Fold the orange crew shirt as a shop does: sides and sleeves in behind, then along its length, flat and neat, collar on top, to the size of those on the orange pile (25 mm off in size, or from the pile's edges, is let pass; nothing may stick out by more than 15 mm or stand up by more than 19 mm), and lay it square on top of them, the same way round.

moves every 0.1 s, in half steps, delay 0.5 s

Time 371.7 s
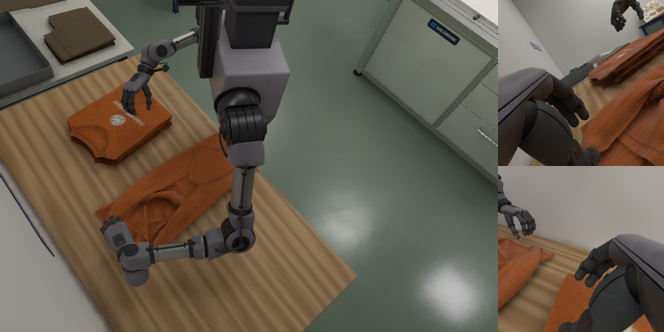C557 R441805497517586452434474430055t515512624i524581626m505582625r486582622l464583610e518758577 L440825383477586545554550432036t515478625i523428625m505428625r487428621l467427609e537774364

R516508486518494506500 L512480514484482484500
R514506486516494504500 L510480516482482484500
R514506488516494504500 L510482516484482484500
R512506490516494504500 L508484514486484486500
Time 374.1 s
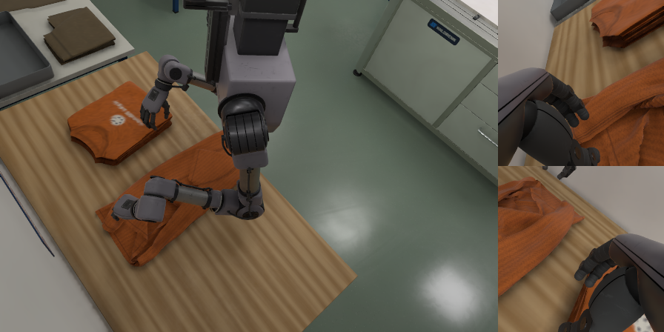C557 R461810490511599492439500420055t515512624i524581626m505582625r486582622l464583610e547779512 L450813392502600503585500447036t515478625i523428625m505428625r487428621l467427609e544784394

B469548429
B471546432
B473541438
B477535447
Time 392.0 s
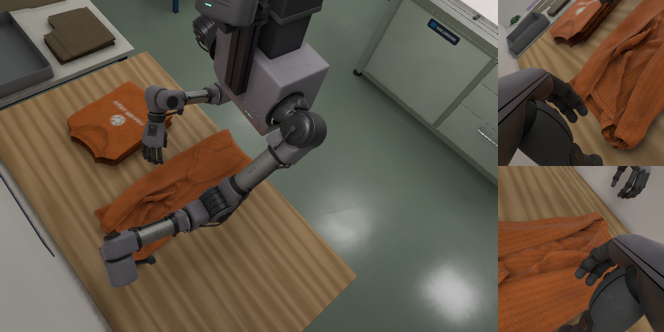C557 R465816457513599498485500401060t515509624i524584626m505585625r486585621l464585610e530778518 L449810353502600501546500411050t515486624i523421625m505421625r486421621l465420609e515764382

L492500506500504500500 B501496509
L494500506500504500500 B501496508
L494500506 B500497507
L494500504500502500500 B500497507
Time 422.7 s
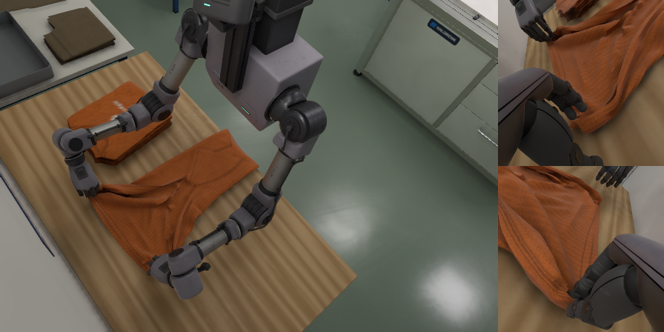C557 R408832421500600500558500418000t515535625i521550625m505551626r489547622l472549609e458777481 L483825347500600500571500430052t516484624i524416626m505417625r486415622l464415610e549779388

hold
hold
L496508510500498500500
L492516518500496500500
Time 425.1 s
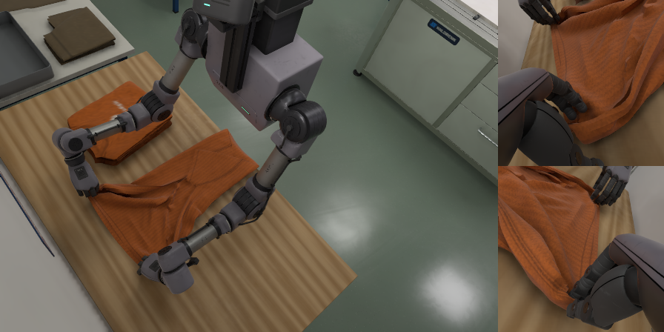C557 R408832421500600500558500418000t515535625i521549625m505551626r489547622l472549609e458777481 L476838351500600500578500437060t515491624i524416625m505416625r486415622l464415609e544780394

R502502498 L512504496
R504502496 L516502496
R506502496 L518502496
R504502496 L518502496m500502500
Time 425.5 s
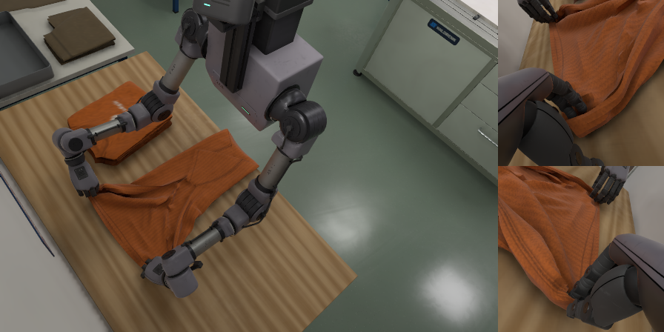C557 R408832421500600500558500418000t515535625i521549625m505551626r489547622l472549609e458777481 L479839350500600500578500437060t515491624i524416625m505415625r486415622l464415609e546780392

R504502496 L518502496
R504502496 L518502494
R504502496 L518502494
R504502496 L518502496
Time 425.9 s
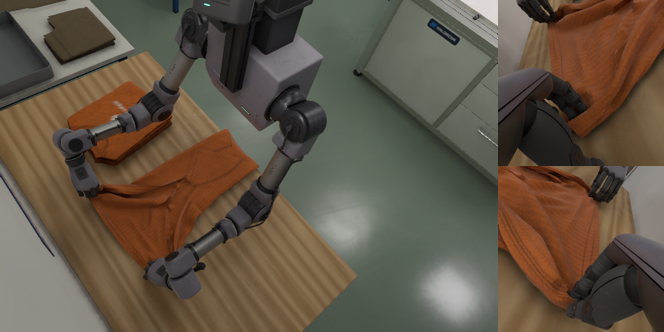C557 R408832420500600500558500418000t515535625i521549625m505551626r489547622l472549609e459777480 L481839349500600500578500437061t515491624i524416625m505415625r486415622l464415609e549780392

R504502496 L518502496m500503500
R504502496 L518502496
R504502496 L518502496
R504502498 L518502496
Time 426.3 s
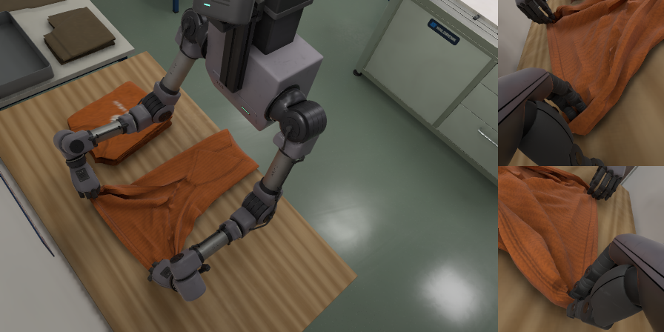C557 R409833419500600500558500418000t515535625i521549625m505551626r489547622l472549609e460777480 L485839348500600500578500437061t515491624i524416625m505415625r486415622l464415609e552781391

R502500498 L512502496
Lm500504501
hold
hold
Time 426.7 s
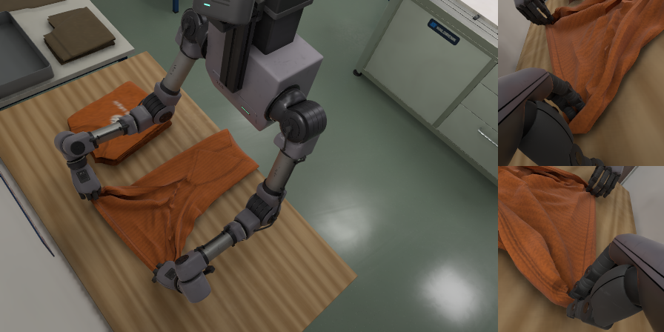C557 R410833419500600500558500418000t515535625i521549625m505551626r489547622l472549609e460777479 L488839347500600500578500437061t515491624i524416625m505415625r486415622l464415609e555781391

L500494502t500498500i500502500m500504500r500502500l501503500
L498484504t500495500i500505500m500506499r500505500l501506500
L496480504t500492500i499508500m500508499r501508500l502509500
L494476504t500490500i499510500r501510500l501506500
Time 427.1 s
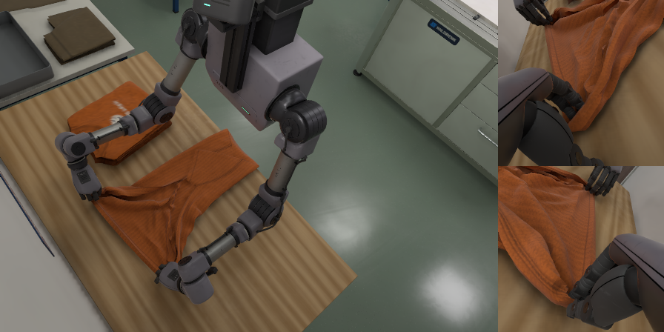C557 R410833418500600500558500418000t515535625i521549625m505551626r489547622l472549609e460777479 L490839346500600500578500437060t515491624i524416625m505415626r486415622l464415609e557781390

L496476504t500496500i500505500m500505500r500505500l501506500
L496478506t500497500i500504500m500504500r500504500
L490484504500498500500m500501500r500503500l501504500
L484490502500496500500t501489498i499507499m500502499r501506500l501504500
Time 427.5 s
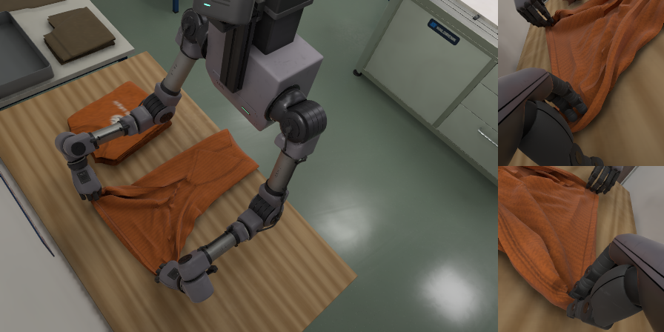C557 R410833418500600500558500418000t515535625i521549625m505551626r489547622l472549609e460777479 L490836347500600500578500437051t515486624i523420625m505421625r486420622l465421609e557781390

L480490502500494500500t500498500i500501500m500501500r500501500l500499500
L478488504500492500500t500494499i500503499m500502500r500499500l500498500
L478488504500492500500t499504501i500497501m500501501
L478488504500494500500i500498500
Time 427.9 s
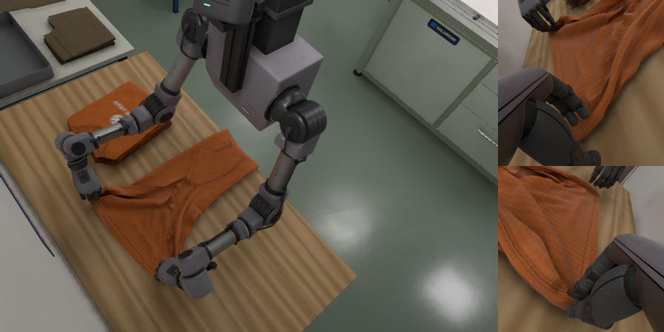C557 R410833418500600500558500418000t515535625i521549625m505551626r489547622l472549609e460777479 L488832348500600500578500438040t515481625i523427625m505426625r487427622l467427609e556782391

L480488504500494500500
L482492502t500501500
L492496502500498500500
hold
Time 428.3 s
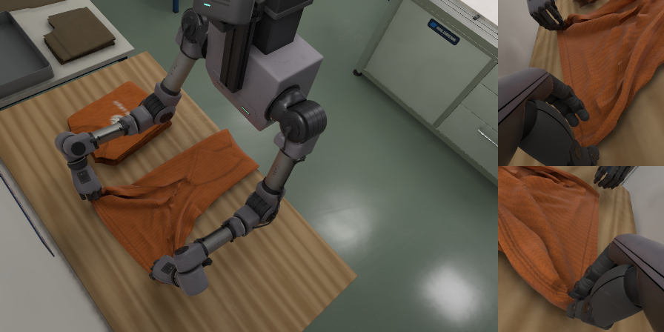C557 R410833418500600500558500418000t515535625i521549625m505551626r489547622l472549609e460777479 L484830349500600500582500442032t515475624i523430625m505428625r487428622l466427609e553782393

hold
L500502500
L498502498
L496508498500504502500
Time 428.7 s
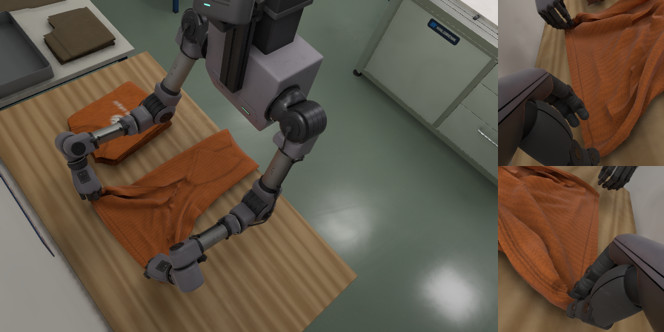C557 R410833418500600500558500418000t515535625i521549625m505551626r489547622l472549609e460777479 L480828349500600500583500445036t515479624i523428625m505428626r487428622l466427609e550781394

L494516496502508502500
L492520496502510502500
L490520494502512504500
L492520496502512504500
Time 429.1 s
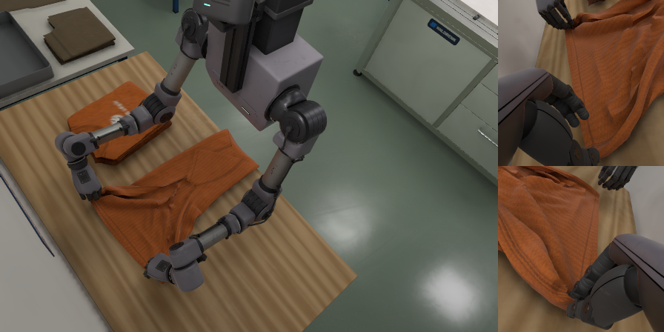C557 R410833418500600500558500418000t515535625i521549625m505551626r489547622l472549609e460777479 L480828349500600500583500445036t515478624i523428625m505428626r487428622l466427609e550781394

L494520496502510502500
L496518496
L498516498
L500514500
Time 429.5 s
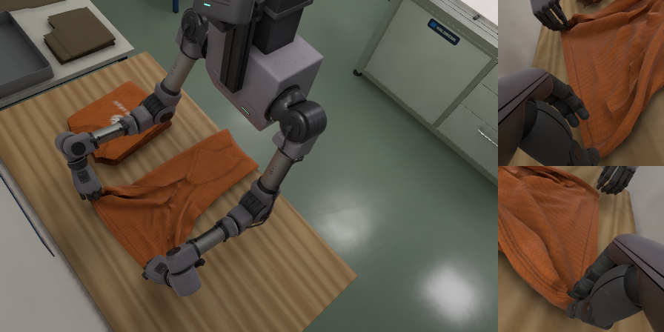C557 R410833418500600500558500418000t515535625i521549625m505551626r489547622l472549609e460777479 L478832348498600502579502439036t515478624i523428625m505428626r487428622l466427609e548780391

L500516500
L500516500
L500514500
hold
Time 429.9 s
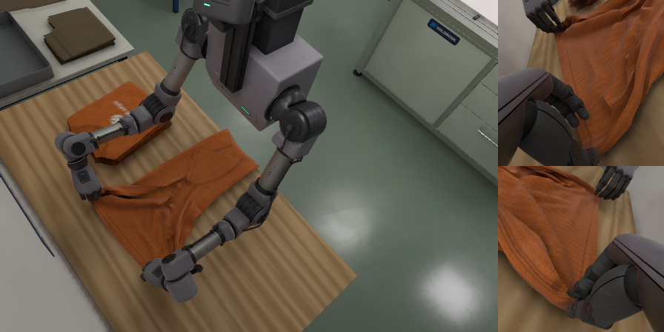C557 R410833418500600500558500418000t515535625i521549625m505551626r489547622l472549609e460777479 L478836348498600503576504435036t515478624i523428625m505428626r487428622l466427609e546779389

L500502500
hold
hold
R502502498 Lt500498500i500501500m500502500r500502500l500502500
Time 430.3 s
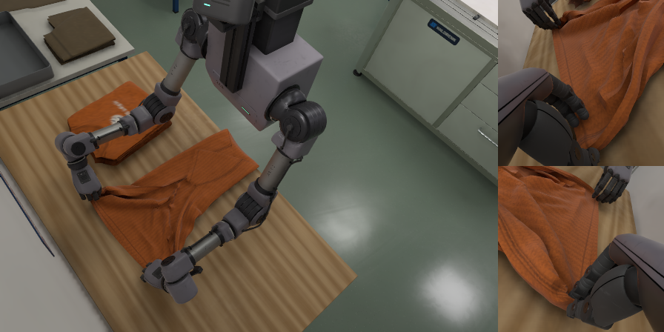C557 R410833418500600500558500418000t515535625i521549625m505551626r489547622l472549609e460777479 L478839348498600503576503435036t515478624i523428625m505428626r487428622l466427609e545779389

R506502494 Lt500495500i500504500m500506500r500505500l501505500
R508502492
R508502492 Lt500495500i500504500m500506500r500505500l501505500
R506502492 Lt500496500i500504500m500506500r500505500l501505500
R506502492 Lt500496500i500504500m500506499r500505500
R508500492 Lt500496500i500504500m500506499r500505500l501504500
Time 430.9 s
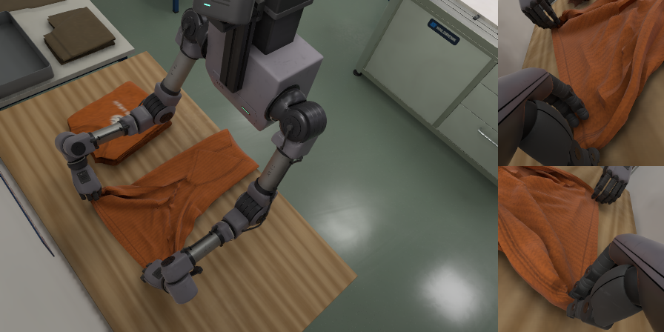C557 R411834418500600500558500418000t515535625i521549625m505551626r489547622l472549609e461777478 L478839348498600502576503435034t515478624i523428625m505429626r487429622l467428609e545779389

R508500494 Lt500496500i500504500m500506500r500505500l501504500
R504502496 Lt500496500i500504500r500505500l501504500
Lt500496500i500504500m500505500r500505500l501504500
Lt500495500i500504500m500506500r500505500l501504500
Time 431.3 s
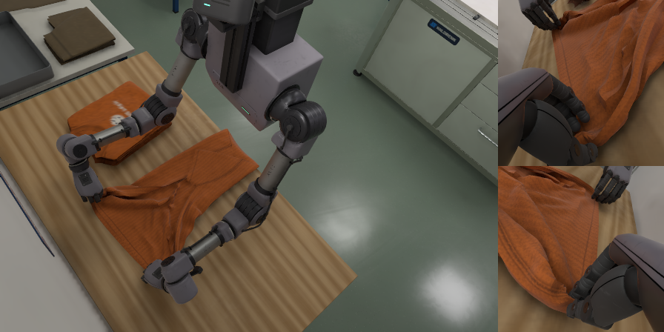C557 R412834416500600500558500418000t515535625i521549625m505551626r489547622l472549609e462777477 L478839348498600503576503435022t515472624i522433625m505436626r488435622l468434609e545779389

Lt500495500i500504500m500506500r500505500l501504500
Lt500495500i500505500m500506500r500505500l501505500
Lt500494500i500505500m500506499r500505500l501505500
Lt500493500i500505500m500506499r500505500l501505500
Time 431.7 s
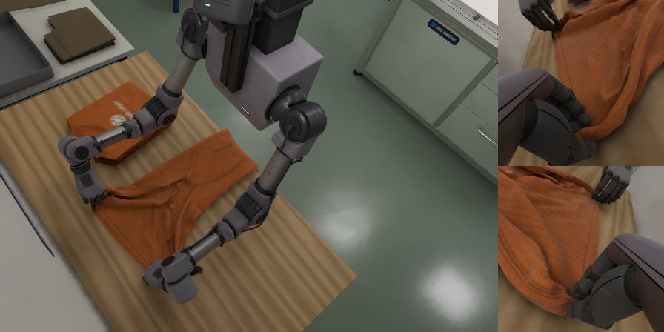C557 R413834415500600500558500418000t515535625i521549625m505551626r489547622l472549609e463777476 L478839348498600503576503435013t515468624i522437625m505442626r488441622l469438609e545779389

Lt500493499i499506500m500503499r500505500l501505500
Lt500496498i499507499l501505500
Li499508498
Lt501488497m500505498
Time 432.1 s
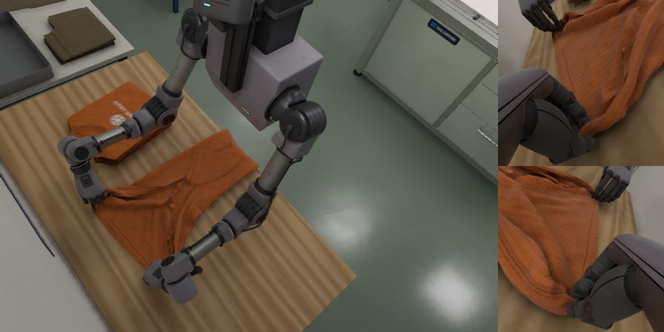C557 R413834415500600500558500418000t515535625i521549625m505551626r489547622l472549609e463777476 L477839348497600502576504435004t515464625i521443625m505448626r489447622l470444609e545779389

Lt502476492i499510496m500508496
Lt504466486i499515493m500510495
L502496500t504465484i499517492m500511494
L502490500
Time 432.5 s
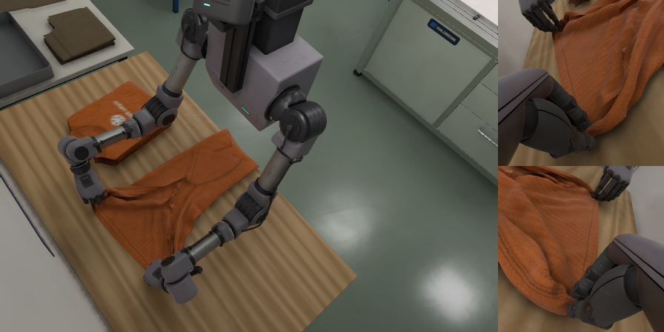C557 R413834415500600500558500418000t515535625i521549625m505551626r489547622l472549609e463777476 L477839348497600502576504435002t515464626i521447626m505448627r489453622l471450609e545779389

L502486502
L504482502
L504480500
L504480500
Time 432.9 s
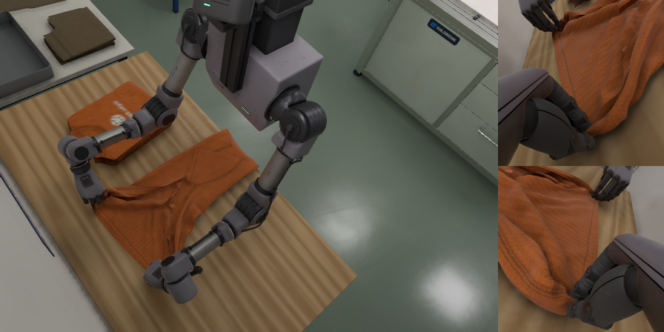C557 R413834415500600500558500418000t515535625i521549625m505551626r489547622l472549609e463777476 L478839348498600502576503435000t515463626i521447626m505449627r489453622l472452609e545779389

L504484500
L504488500
L500492500
hold
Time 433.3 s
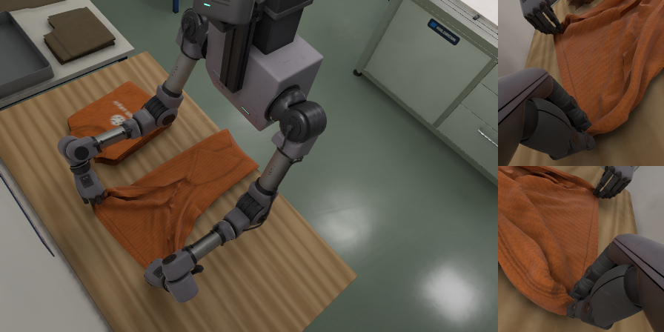C557 R413834415500600500558500418000t515535625i521549625m505551626r489547622l472549609e463777476 L478836348498600502576503435000t515463626i521448626m505448627r489452622l472452609e547779389

hold
hold
hold
hold
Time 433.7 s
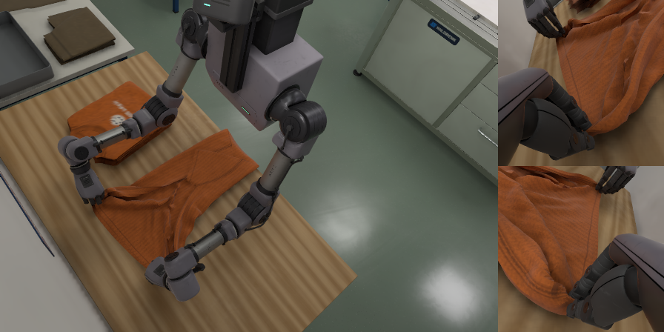C557 R413834415500600500558500418000t515535625i521549625m505551626r489547622l472549609e463777476 L479832348498600502576503435000t515463626i521448626m505448627r489452622l472452609e548780390

hold
Rt503530488i499486494m500490495
Rt503525491i499488495m500491496
Rt502521492i499490496m500492496
Rt502518494i499492497m500493497
R498500504t501516495i499492497
R494498508t501515495i499493497m500494497
R492498510t501514496i499494498
R492498510t501513496
R494500508m500495498
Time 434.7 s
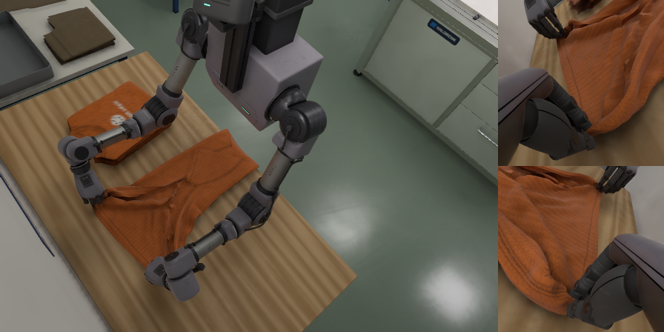C557 R413834415500600500558500418001t515535625i521550626m505551627r489547622l472549609e463777476 L479832348498600502576503435000t515463626i521448626m505448627r489452622l472452609e547779389

R494500510t501512497i500494498
R494498510
R492498510
R492500510
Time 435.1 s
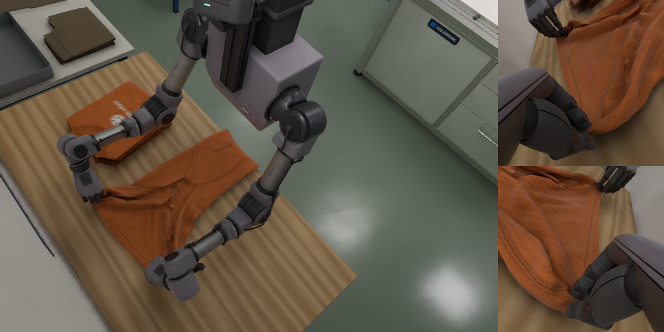C557 R412834417500600500558500418001t515534625i521551626m505550626r489547622l472549609e462777478 L479832348498600503576503435000t515463626i521448626m505448627r489452622l472452609e547779389

R494500510
R494498508
R492498508
R492500510
